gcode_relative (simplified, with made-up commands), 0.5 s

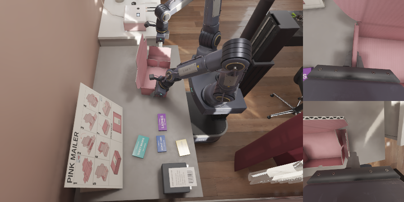R 387 -136 131, 0 0 -100, -18 -98 0, 0. L 448 140 21, 48 -9 -88, -18 -98 1, 9. Base. Camera 484 699 878, -3 -51 -86, -100 4 1

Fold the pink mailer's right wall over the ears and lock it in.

T1 G91 G1 X1.2 Y12.5 Z4.5 A0.1 B-0.2 C0.3 S45.7
T2 G91 G1 X0.1 Y0.3 Z-0.1 A0.0 B0.0 C0.0 S0.0
